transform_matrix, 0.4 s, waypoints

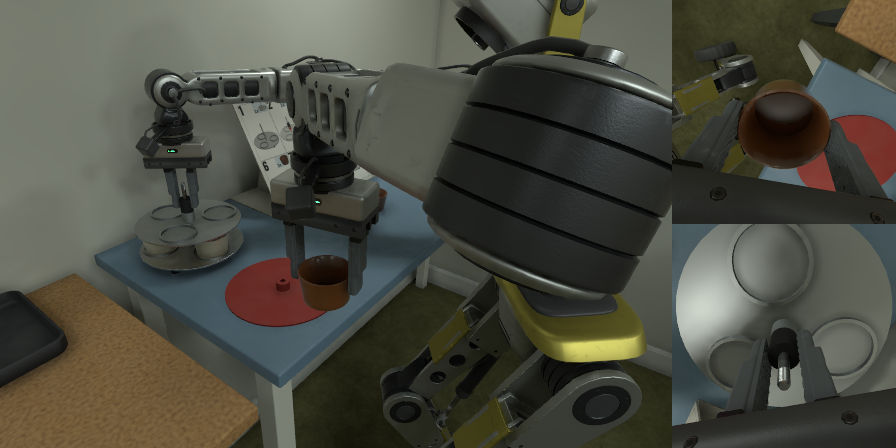R 590 -156 107, 0 1 -100, 100 2 0, 23. L 314 178 163, 0 0 -100, 90 -44 0, 66. Base. Camera 300 623 463, 0 -89 -46, -100 0 0
right matrix: -0.025 1.000 0.001 0.590 1.000 0.025 0.009 -0.156 0.009 0.001 -1.000 0.107; gripper: 0.023
left matrix: 0.443 0.896 0.000 0.314 0.896 -0.443 -0.002 0.178 -0.002 0.000 -1.000 0.163; gripper: 0.066
base: 0.000 0.000 0.000

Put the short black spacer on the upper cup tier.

right matrix: -0.017 1.000 -0.009 0.591 1.000 0.017 -0.003 -0.156 -0.003 -0.009 -1.000 0.102; gripper: 0.016
left matrix: 0.443 0.896 -0.001 0.314 0.896 -0.443 -0.001 0.177 -0.001 -0.001 -1.000 0.163; gripper: 0.062
base: 0.000 0.000 -0.001
